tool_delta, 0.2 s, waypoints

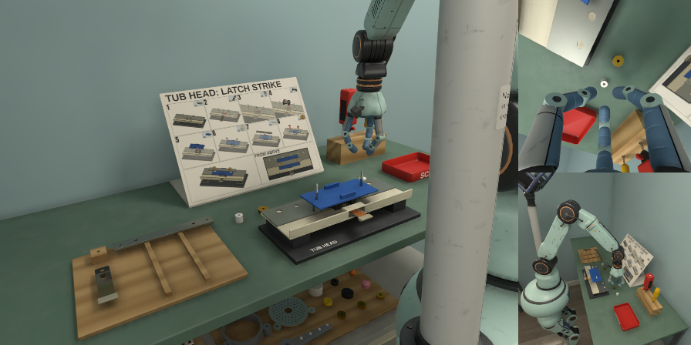R 260 311 880, -1 100 1, -47 -1 88, 28, tips 0 -22 147, 19 11 147, -19 11 147. Base. Camera 422, -2 39 92, 100 4 0

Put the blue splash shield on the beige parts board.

R539481473501500499501t500500500i500499500m500500500
